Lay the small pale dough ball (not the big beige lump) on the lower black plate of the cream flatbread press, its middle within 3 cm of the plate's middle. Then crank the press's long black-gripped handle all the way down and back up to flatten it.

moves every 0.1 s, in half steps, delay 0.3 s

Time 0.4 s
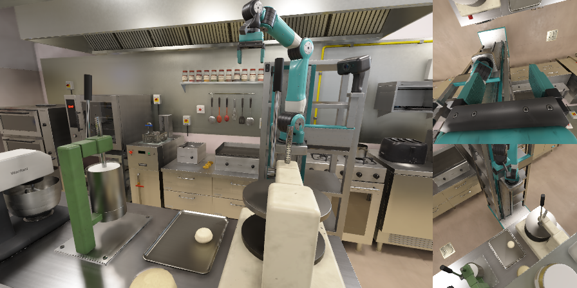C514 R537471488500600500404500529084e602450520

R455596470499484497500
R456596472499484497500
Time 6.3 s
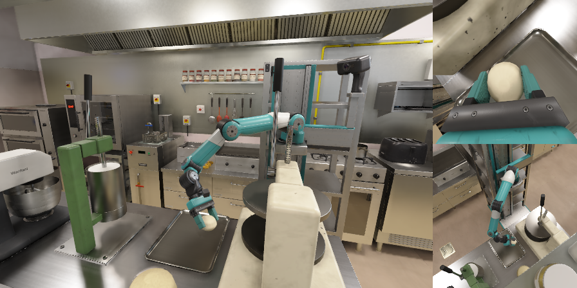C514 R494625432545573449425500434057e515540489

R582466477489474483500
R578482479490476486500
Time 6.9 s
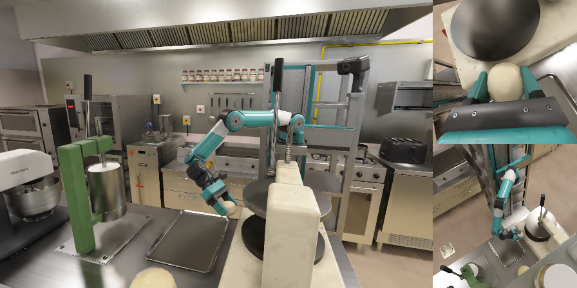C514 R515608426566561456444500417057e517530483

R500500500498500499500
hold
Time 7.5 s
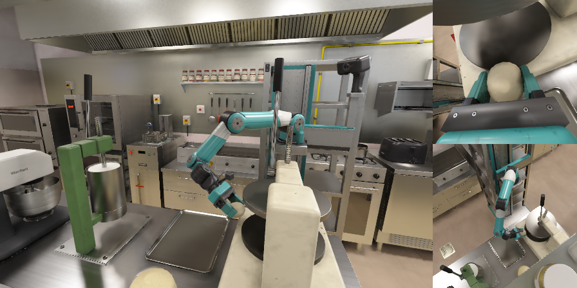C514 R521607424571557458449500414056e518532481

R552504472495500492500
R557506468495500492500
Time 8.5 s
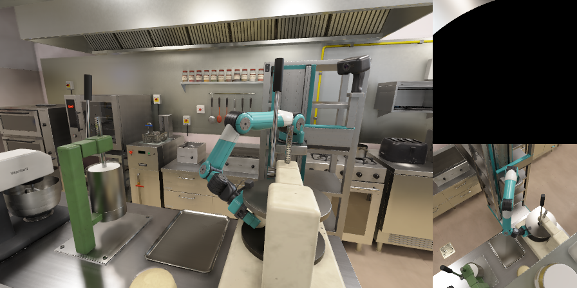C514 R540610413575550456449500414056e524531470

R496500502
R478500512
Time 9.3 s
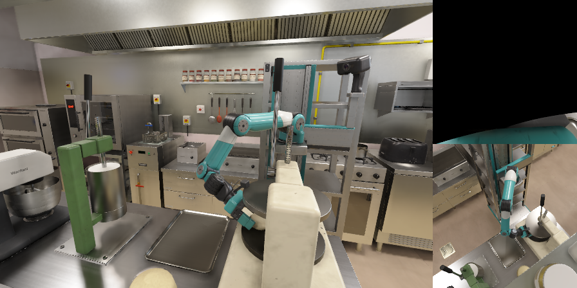C514 R535611416575549456449499414078e522534474

R501498498500500500460
R500500500500500500460
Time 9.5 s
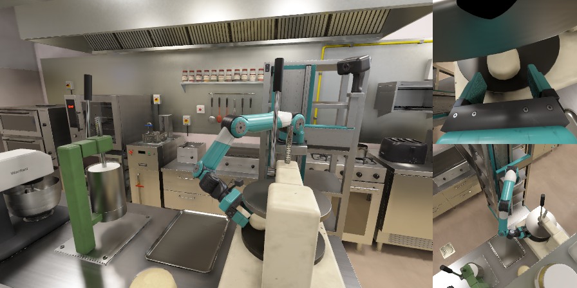C514 R531611419575549456449499414078e520536476

R500500500500500500460
R500500500500500500460
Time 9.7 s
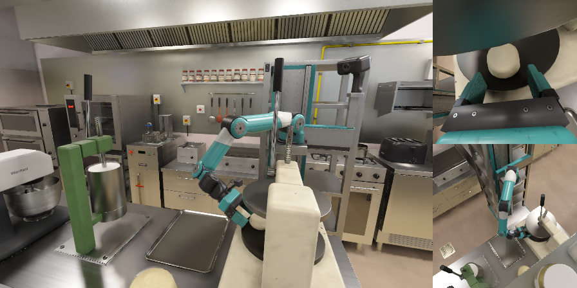C514 R531611419575549456449500414078e520537476

R500500500500500500474
hold
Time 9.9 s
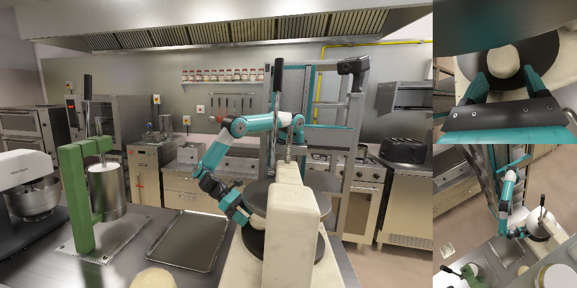C514 R531611419575549456449500414068e520537476

hold
hold
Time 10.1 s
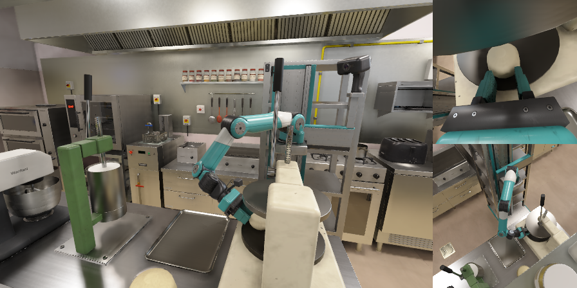C514 R531611419575549456449500414026e520537476

R504500498
R512500493
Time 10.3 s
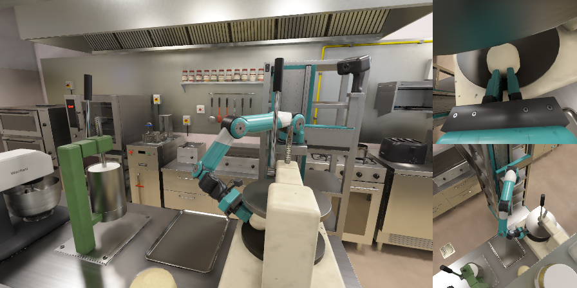C514 R531611419575549456449500414013e520537476

R523498486
R531498482
R535500480
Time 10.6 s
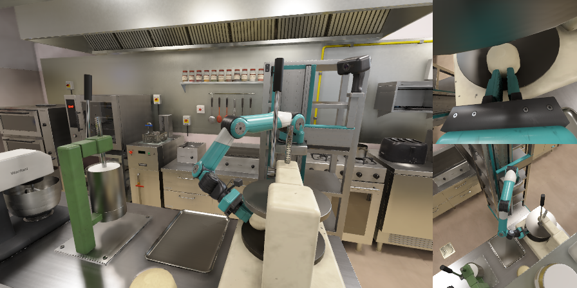C514 R531611419575549456449500414013e520537476

R536502481
R535500480
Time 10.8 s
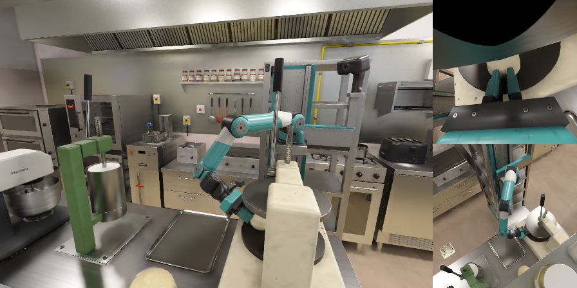C514 R533611417575549456449500414013e521535475

R532500480
R528500483
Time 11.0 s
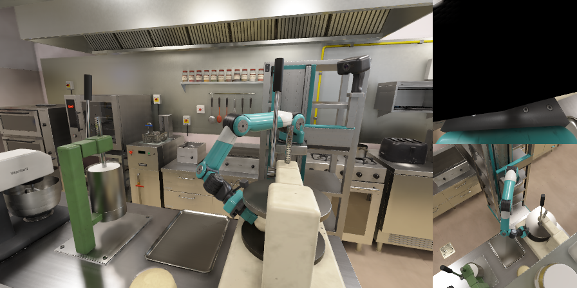C514 R536611415575549456449500414012e522534472

R518500490
hold
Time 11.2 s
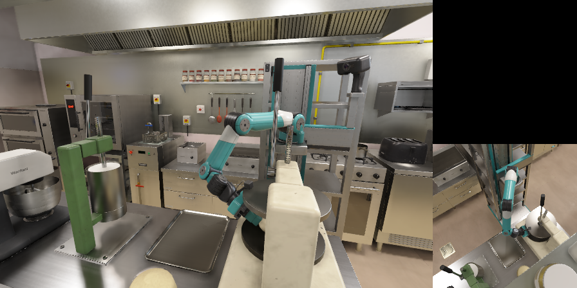C514 R540611413575549456449500414012e524532470

hold
hold
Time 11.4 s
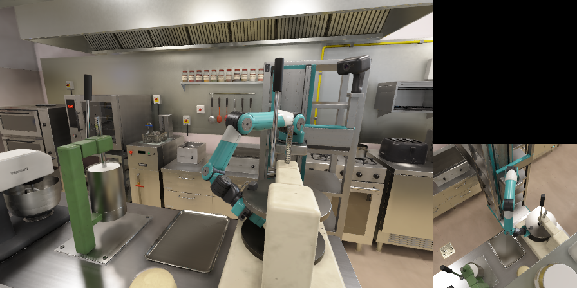C514 R543611411575549456449500414012e525531468

R485498509500500500540
R468498520502500501540
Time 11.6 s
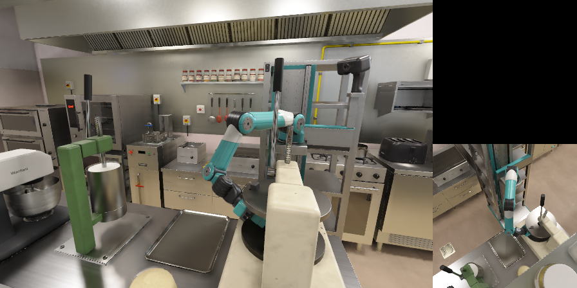C514 R544611411575549456449500414012e526531468

R445494533502502501540
R428486541502502504534
R420476546505504508500
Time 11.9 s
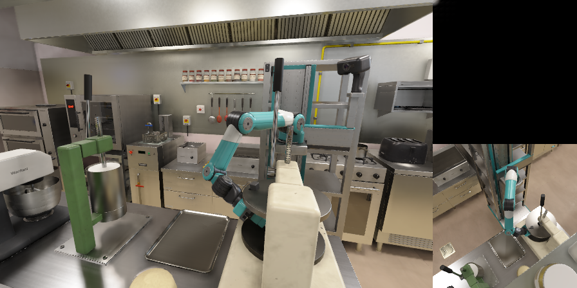C514 R543611411575549456449500414014e525531468

R424470543507506512500
R442472534507506512500
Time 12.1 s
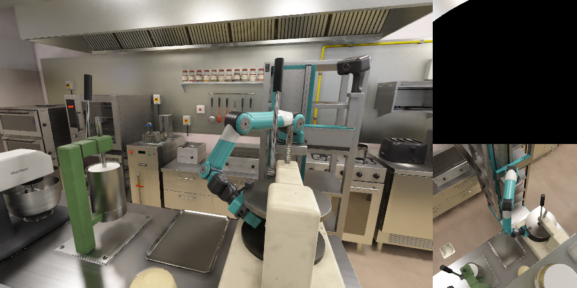C514 R538610414574550456449500414054e523532472

R459478523506506509500
R482488510
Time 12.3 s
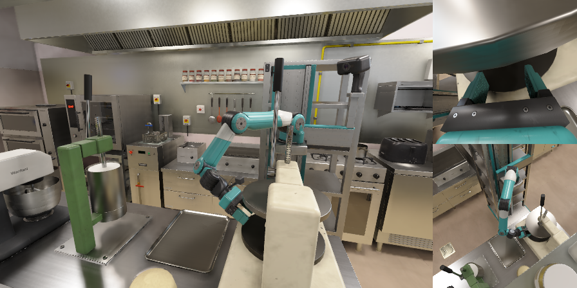C514 R531609418573551456448500414070e520531477

hold
R500500500502500501500
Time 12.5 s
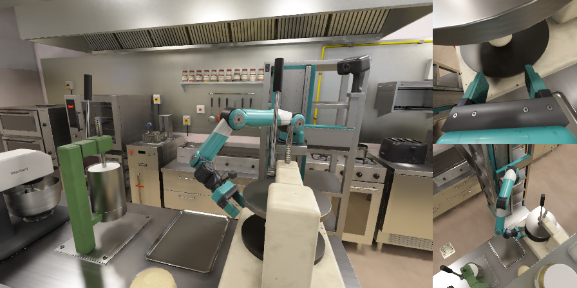C514 R523605423569556455446500416070e519527480

R500500500
hold
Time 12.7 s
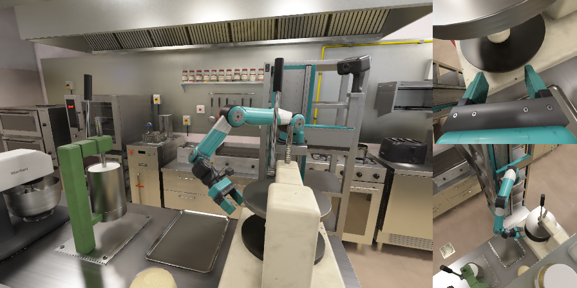C514 R520603425567558455444500417070e519525481

R500498500
R493486500500500507500
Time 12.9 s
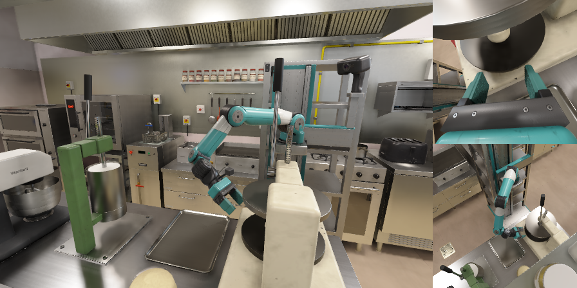C514 R520603425567559455444500417070e519525481

R483468501500500514500
R475444502502500523500
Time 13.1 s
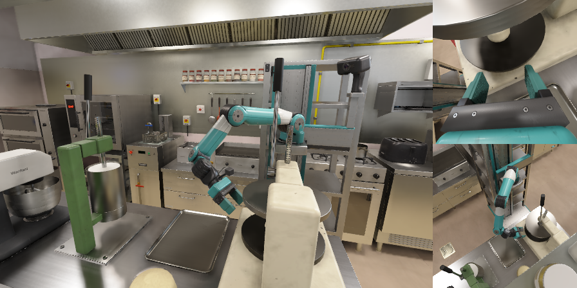C514 R520603425567559455444500417070e519525481

R467426503502500530500
R468410498502498537500
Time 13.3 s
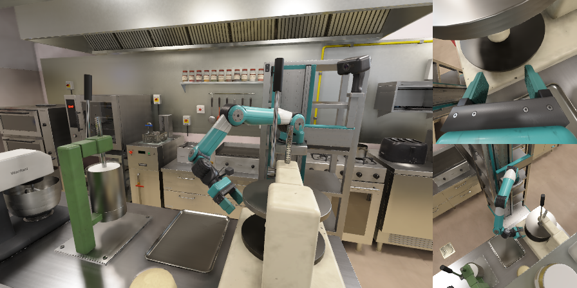C514 R519602425566560455444499417070e519523481

R472402496503498540500
R478400493504498538500
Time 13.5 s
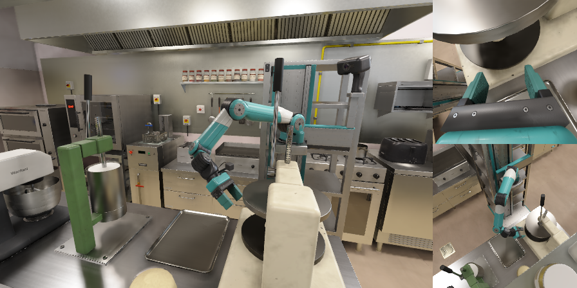C514 R517597425561565455444496417070e521515482

R482394491504498538500
R489398488505498537500
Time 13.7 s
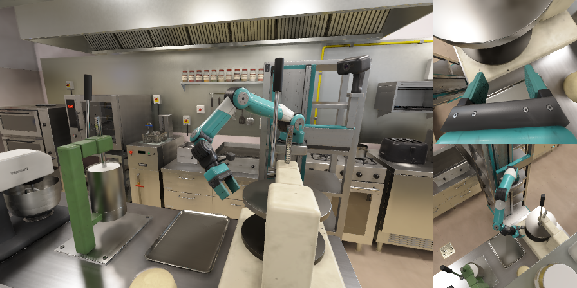C514 R513588425553573456446489417070e525503483

R492392487505498539500
R496394488505496539500
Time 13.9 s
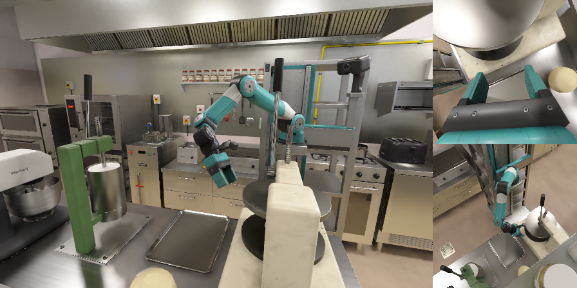C514 R511577424542580457448482416070e531491483

R496396488506496538500
R498394489506496538500
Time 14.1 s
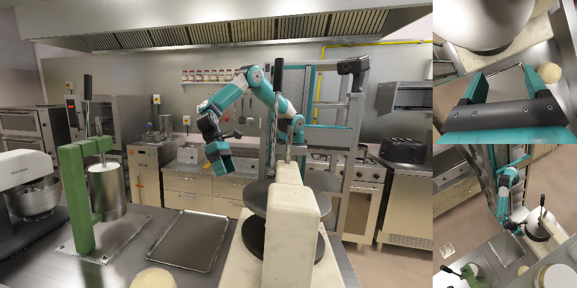C514 R510567423531585459452477416070e539482484

R497392491508494536500
R500390493509492534500
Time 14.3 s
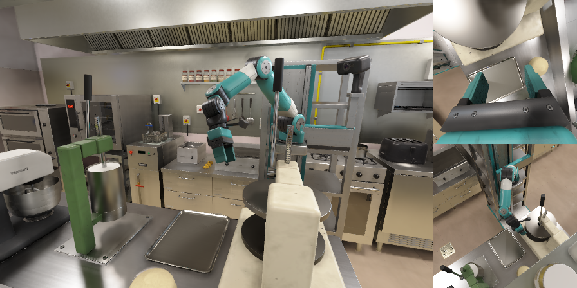C514 R509556422519590461456472415070e547474486

R501390491509490530500
R505390492511488527500
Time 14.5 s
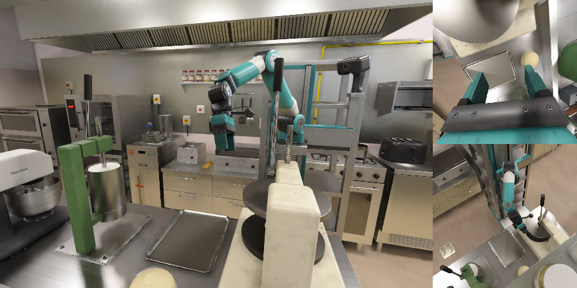C514 R509548421510592463460469414070e555468487

R507388493513486520500
R510388495514484519500
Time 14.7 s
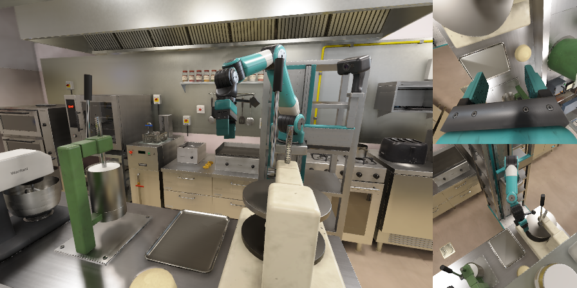C514 R508534420497594466468467411070e562463489

R513390494515484517500
R528394494515484514500
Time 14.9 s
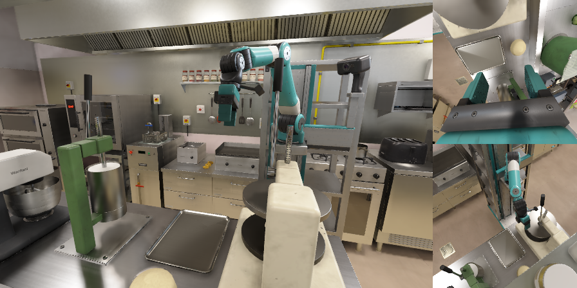C514 R509522419489595469475467409070e567461490

R540404493512488510500
R566420490507490507500
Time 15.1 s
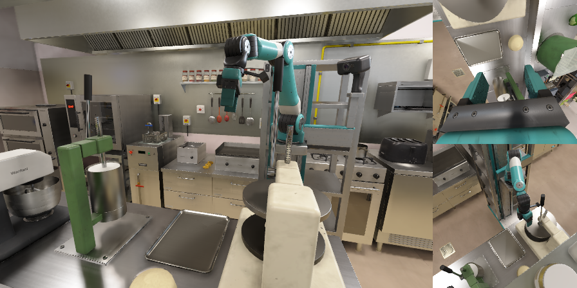C514 R510510419484595473482471406070e570460490

R586444485502492501500
R588470486500496500500
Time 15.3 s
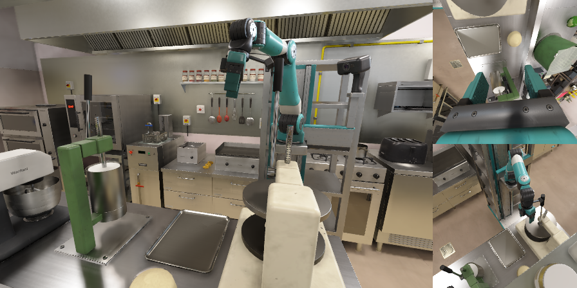C514 R512499418480595477489475404070e573459488

R584488488
R576502493502500501500
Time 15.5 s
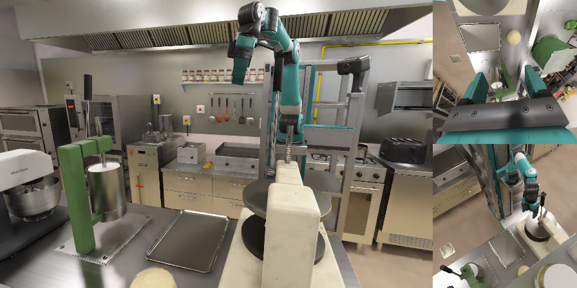C514 R518490417478595479494478403070e576459486

R569508497502500501465
R556510498502500501500
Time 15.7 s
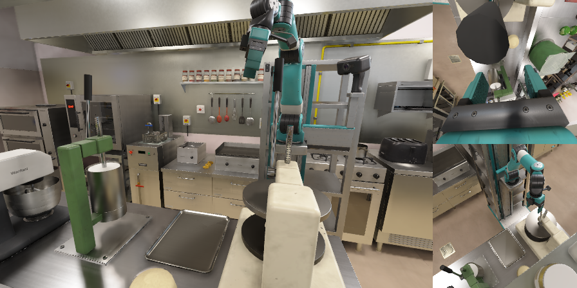C514 R528486416479595479496477403070e581458486

R546510499502500501500
R526506500
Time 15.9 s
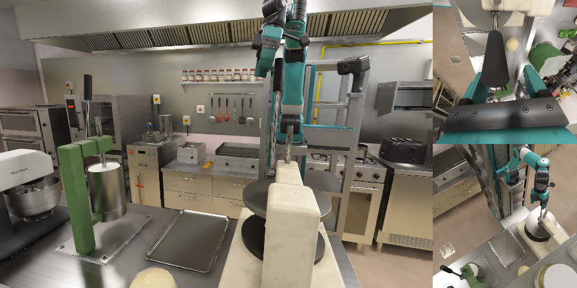C514 R536486415478595479496478403070e585457487

hold
R500500500
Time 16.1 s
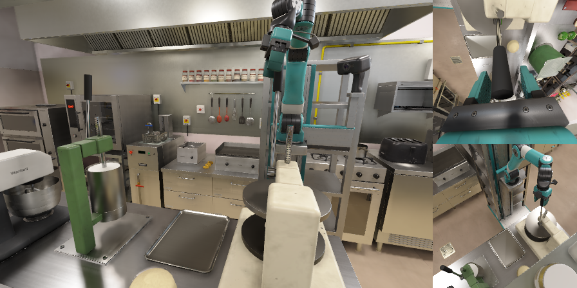C514 R541487415478595479496478403055e588456488

hold
hold
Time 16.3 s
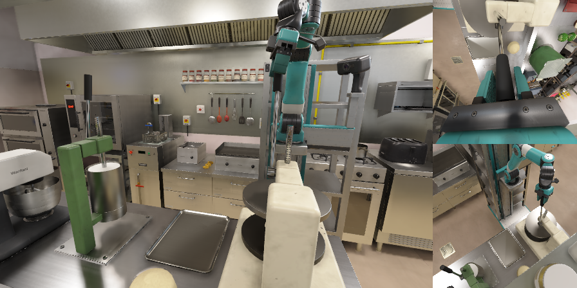C514 R545488414477595480496478402035e589455489

hold
R503500514498508506500
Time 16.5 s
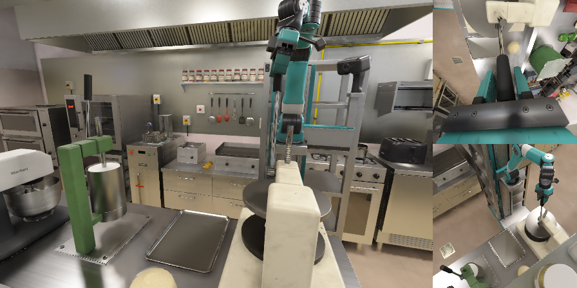C514 R545488415478595480496478402035e589455489

R506502528495516511500
R510504543492524516500
R509508551488530518500
R510510554487532520500
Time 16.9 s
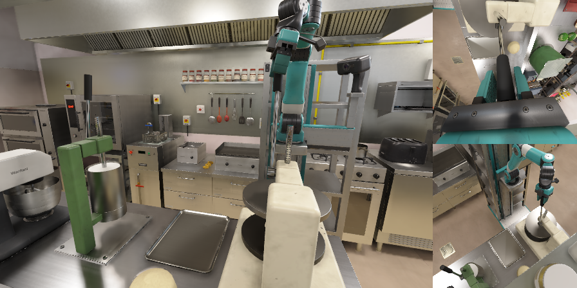C514 R545488415477595480496478402035e590455490

R510512554487532520500
R511516553487532520500
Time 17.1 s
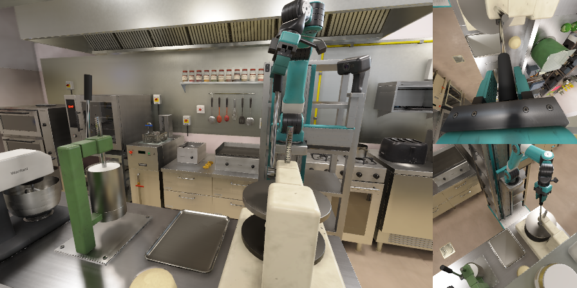C514 R546488419469593480488475404035e592453495

R512520555487532520500
R512522555487532520500
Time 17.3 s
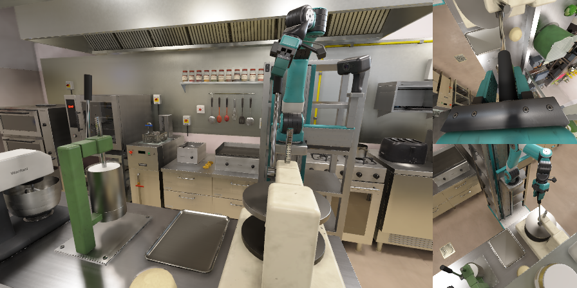C514 R547490425460589479479469407035e595452502

R511526553489532521500
R511530553489530521500
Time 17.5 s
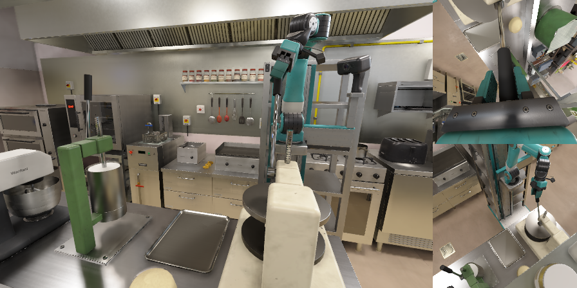C514 R548491430452585480471463412035e596451508

R513534554489530521500
R513538554487532520500
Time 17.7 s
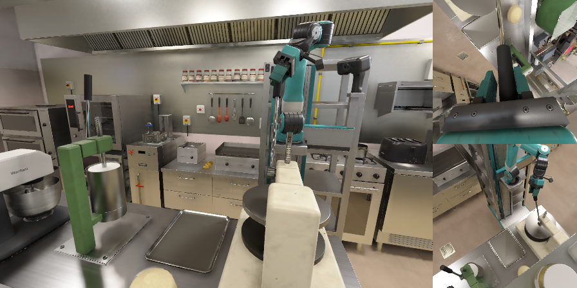C514 R550494436443580482464456418035e597450513

R512544551489532521500
R512550548490532522500
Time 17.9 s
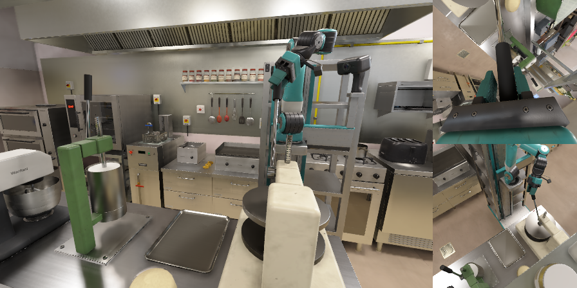C514 R551497441435575485459450424035e598450516

R510554543490532522500
R510558540492532523500
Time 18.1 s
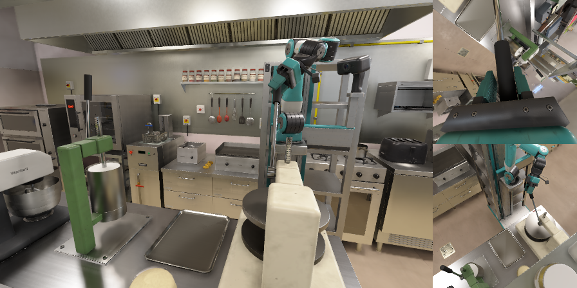C514 R552500447429569489455443432035e598450518

R508562536493532522500
R505564532495532523500
